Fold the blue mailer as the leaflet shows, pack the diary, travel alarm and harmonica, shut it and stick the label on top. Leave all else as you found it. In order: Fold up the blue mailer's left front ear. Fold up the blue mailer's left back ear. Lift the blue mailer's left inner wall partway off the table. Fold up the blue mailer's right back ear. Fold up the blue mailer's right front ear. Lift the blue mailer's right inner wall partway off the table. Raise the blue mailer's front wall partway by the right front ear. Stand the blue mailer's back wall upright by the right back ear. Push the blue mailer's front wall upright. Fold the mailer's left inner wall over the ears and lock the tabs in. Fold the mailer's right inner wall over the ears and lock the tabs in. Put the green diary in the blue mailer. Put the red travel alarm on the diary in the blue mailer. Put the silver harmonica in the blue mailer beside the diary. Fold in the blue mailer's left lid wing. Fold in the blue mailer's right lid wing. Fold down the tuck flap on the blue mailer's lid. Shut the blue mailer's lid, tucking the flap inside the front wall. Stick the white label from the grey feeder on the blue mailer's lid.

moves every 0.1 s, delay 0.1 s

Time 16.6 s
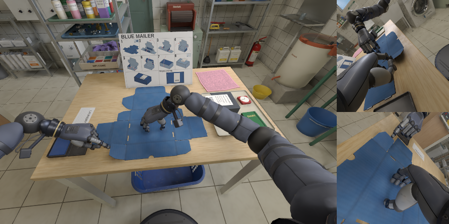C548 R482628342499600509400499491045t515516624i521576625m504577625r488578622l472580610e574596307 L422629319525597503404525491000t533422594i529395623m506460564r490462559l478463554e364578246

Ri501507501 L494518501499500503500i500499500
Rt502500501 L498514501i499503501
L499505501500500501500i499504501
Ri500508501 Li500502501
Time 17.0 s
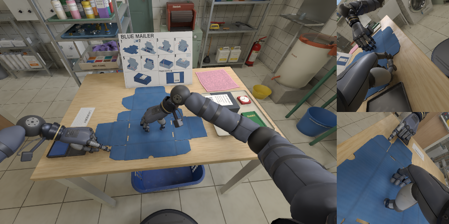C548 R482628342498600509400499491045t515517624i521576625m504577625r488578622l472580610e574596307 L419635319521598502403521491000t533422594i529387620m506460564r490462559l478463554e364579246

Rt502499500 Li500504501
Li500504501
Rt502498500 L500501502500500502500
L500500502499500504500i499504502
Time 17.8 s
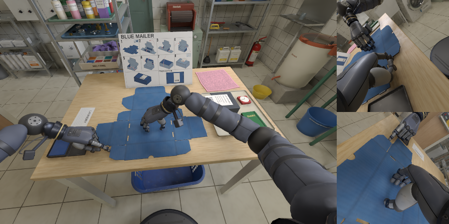C548 R482628342498600509400499491045t515517624i521576626m504577625r488578622l472580610e574596307 L421633319518598501402518491000t533422594i529393623m506460564r490462559l478463554e364579247

L502500502500500499500
L503496502500500498500i500498499e498495500
Rt502498500 L504493502500500497500e498496499
Ri500510500 L504490502501500496500i500496499e499498499
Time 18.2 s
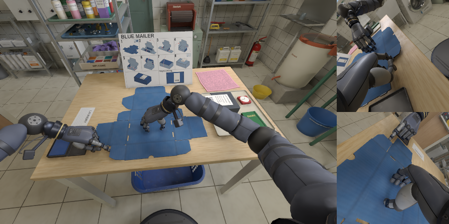C548 R482628342498600509400499491045t515517625i521576626m504577625r488578622l472580610e574596307 L422632319520598501402520491000t533422594i528397623m506460564r490462559l478463554e364579247

L506490502501500495500i500494498e499498499
L506491502500500495500i500493498e500500500
Rt502498500 L496499501500499499500i501490497e499498498
L485508501499499504500i501491497
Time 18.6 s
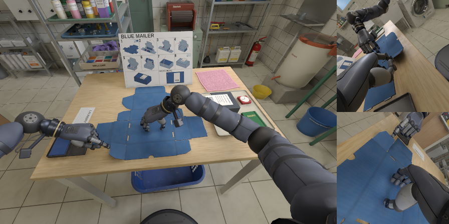C548 R482628342498600509400499491045t515517624i521577625m504577625r488578622l472580610e574596307 L423628319526597502404526492000t533422594i528397623m506460564r490462559l478463554e364578246

Ri501510500 L486516501499500505500i501492497
Ri501510501 L493518501i500497498
Rt502497501 L498514501500500501500i500501500
Li500503501
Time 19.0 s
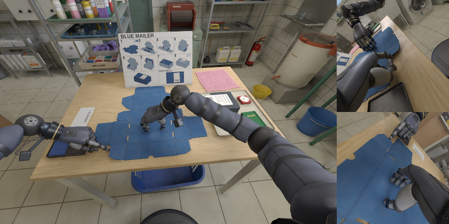C548 R482628342498600509400499491046t515517624i521578625m504577625r488578622l472580610e574596307 L419634319521598502403521491000t533422594i529387620m506460564r490462559l478463554e364578246

Ri500509501 Li500502501
Li500502501
Li500502501
Rt502496501 Li500503501
L499502502
L499503503i500503502
Li500503502
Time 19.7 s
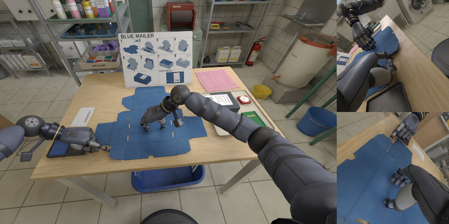C548 R482628342498600509400499491046t515517625i521578626m504577625r488578622l472580610e574596307 L419634319521598502403521491000t533422594i529389621m506460564r490462559l478463554e364578246

Li499504502
Ri500508500 Li499503501
Rt502496500 Li499502501
L502503502i499503501
Rt502496500i501506500 L507504502500500498500
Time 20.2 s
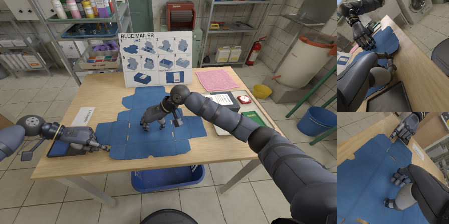C548 R482628342499600509400499491047t515517625i521579626m504577625r488578622l472580610e574596307 L419634319521598502403521491000t533422594i529389621m506460564r490462559l478463554e364579246

L511503502500500495500i499503501
L508500502500500492500i499503501
Rt501498500i501505500 L509495503501500491500
Rt501505500i500499500m500499500 L513488503501500493500i499499499
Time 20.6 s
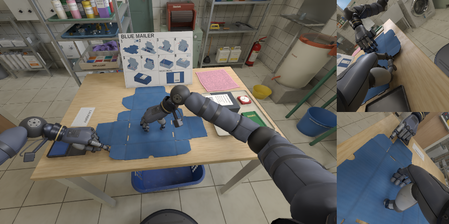C548 R482628342499600509400499491047t515516624i521578625m504577625r488578622l472580610e574596307 L422634319529596502405529492000t533422594i528395623m506460564r490462559l478463554e365581246

Rt501509499i500496500m500498499 L519483504i499497499
L526482504500499500500i499493498
L533485505499499505500i500491498
Rm500499500 L535490505498500512500i500493498
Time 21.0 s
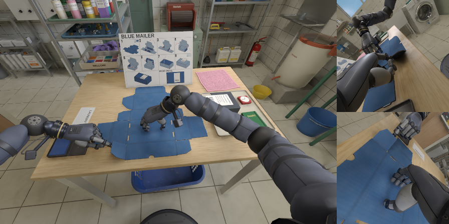C548 R482628342499600509400499491046t515516624i521578625m504576624r488578622l472580610e574596307 L429628320535594503407535492000t533422594i527397624m506460564r490462559l478463554e365581247

Rt501506500i500496500m500500501 L535496505498500516500i501492497
Rt501505500 L532502504498500516500i501493497
Rt501504500i500497500 L526508504499500514500i501493497
Rt501503500m500501500 L519514504500500511500i501495498e510505520
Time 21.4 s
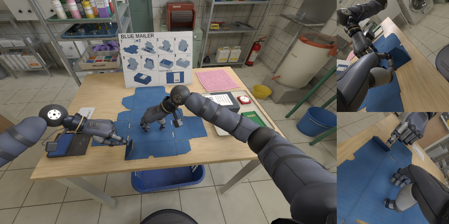C548 R482628342498600509400499491045t514517624i521579625m504576625r488578622l472580610e574596307 L443626321515599501401515491000t533422594i528390621m506460564r490462559l478463554e369583257

Rt501502500i500498500 L512514503500500508500i501497499
L505508502
Rt501501500 L501496501499500500500i501501500
L499482500499500498500
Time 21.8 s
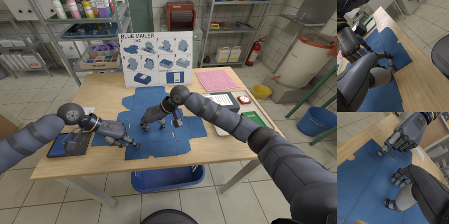C548 R482628342498600509400499491045t514517624i520578625m504576625r488578622l472580610e574596307 L448629322503600501400503491000t533422594i529385619m506460564r490462559l478463554e372585263

Rt501503500 L493467501500500496500i500502501
Rt501504500i501498500 L480460499501500493500
Rt501504500 L471467505501500492500i499503502
Ri500497500 L468484519500500493500
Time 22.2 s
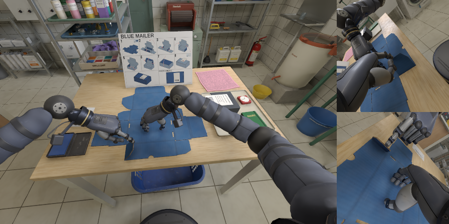C548 R482628342498600509400499491045t514517624i520579625m504577625r488578622l472580610e574596307 L444617321509600501401509491000t533422594i529387620m506460564r490462559l478463554e368580260

L468500535500500494500
L467507548500500495500i500501500
L468509552500500496500
L471513549e519505533
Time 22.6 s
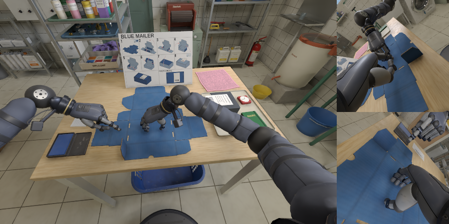C548 R482628342499600509400499491045t514517624i520578625m504577625r488578622l472580610e574596307 L431614334519598502402519491000t533422594i529390622m506460564r490462559l478463554e370580262

L473519545500500499500e520503532
L475525542
L477528538
L481527534
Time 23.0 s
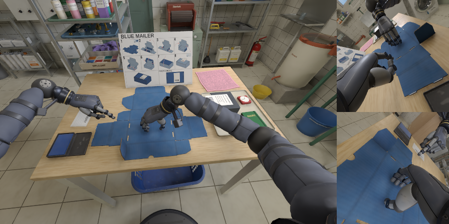C548 R482628342499600509400499491045t514517624i520578625m504577625r488578622l472580610e574596307 L419621353523597502403523491000t533422594i529390621m506460564r490462559l478463554e379583277

L486520525
L493511513
hold
hold
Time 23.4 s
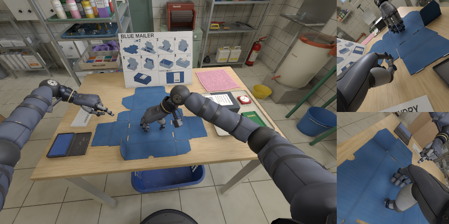C548 R482628342499600509400499491045t514517624i520579625m504577625r488578622l472580610e574596307 L414629363522597502403522491000t533422594i529390621m506460564r490462559l478463554e388582287

hold
L503512502500500503500
L505520502500500505500
L509516502
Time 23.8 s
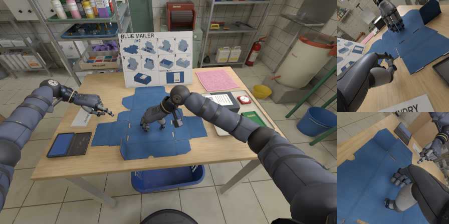C548 R482628342499600509400499491045t514517624i520578625m504577625r488578622l472580610e574596307 L414630363520598502402520492000t533422594i529390621m506460564r490462559l478463554e388583287

L510506502
L508503502499499501500
hold
L503501502500500499500
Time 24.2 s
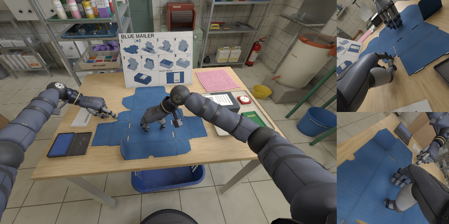C548 R482628342499600509400499491046t514517624i520578625m504577625r488578622l472580610e574596307 L417633363518598502402518491000t533422594i529393622m506460564r490462559l478463554e389584287

L504497502500501498500i500496499
L505493502500500497500i500495498
L506490503500500496500
L508490503500500495500
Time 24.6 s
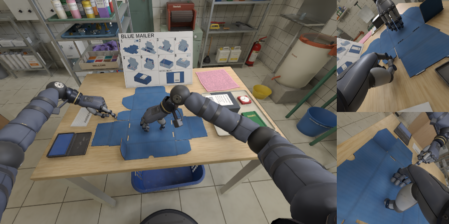C548 R482628342499600509400499491046t514517624i520578625m504577625r488578622l472580610e574596307 L418632363521598502403521491000t533422594i528396623m506460564r490462559l478463554e389584287

L508491503500500495500i500490497
L497499502500500499500
L487508501500500504500i500487496
L488516501500500505500i501490496
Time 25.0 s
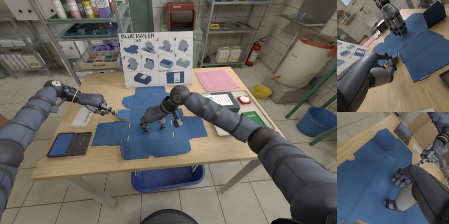C548 R482628342499600509400499491046t514517624i520578625m504577625r488578622l472580610e574596307 L418628363525597502404525491000t533422594i528394623m506460564r490462559l478463554e389584287

L494518501499500503500i501499499
L499514501i500504501
hold
hold
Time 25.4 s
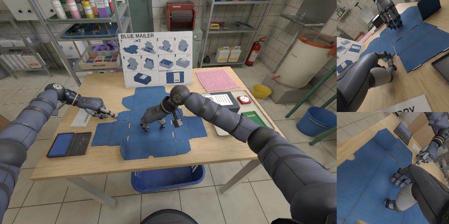C548 R482628342499600509400499491045t514517624i520578625m504577625r488578622l472580610e574596307 L415634363521598502403521491000t533422594i529387620m506460564r490462559l478463554e390585288

hold
L499501501500500503500i500503502
L501500502500500504500e496496498
L505501502i500505502e497497499
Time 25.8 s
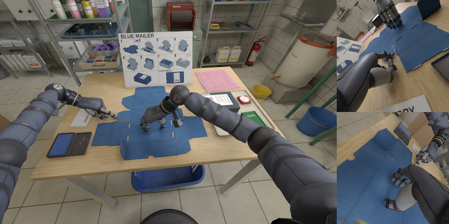C548 R482628342498600509400499491045t514517624i520578625m504577625r488578622l472580610e574596307 L415634363520598502402520492000t533422594i529387620m506460564r490462559l478463554e390585287

L509502502
L508503502i500504501
L505503502
L504501502499500500500
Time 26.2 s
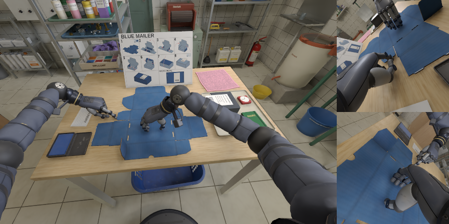C548 R482628342499600509400499491046t514517624i520578625m504577625r488578622l472580610e574596307 L417633363518598502402518491000t533422594i529393622m506460564r490462559l478463554e389584287

L504497502500500499500i500499500
L504493503500500497500
L505491503500500496500i500496499
L508490503501500495500i500495499
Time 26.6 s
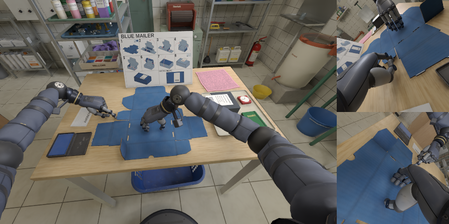C548 R482628342499600509400499491046t514517624i520578625m504577625r488578622l472580610e574596307 L418632363521598502403521491000t533422594i528397623m506460564r490462559l478463554e389584287

L507492503501500496500
L497499502500500499500i500490497
L486507501499500503500i500488496
L487515501499500504500i500490496
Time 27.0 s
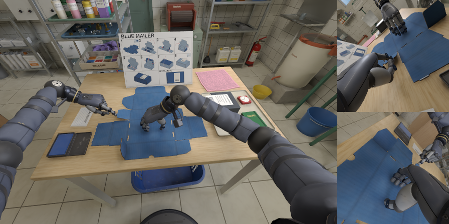C548 R482628342499600509400499491046t514517624i520578625m504577625r488578622l472580610e574596307 L418629363525597503404525492000t533422594i528395623m506460564r490462559l478463554e389584287

L494518501499500503500i500496498
L499514501500500502500i500502500
Li500504501
hold
